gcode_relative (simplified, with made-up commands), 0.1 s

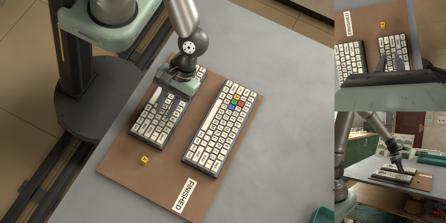R 377 -302 928, -3 -44 -90, -100 7 0, 24. Camera 594 -966 2166, -15 47 -87, 88 46 10

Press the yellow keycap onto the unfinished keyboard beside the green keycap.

G91 G1 X2.1 Y-24.8 Z-1.2 A-0.4 B-0.2 C-0.6 S24.0
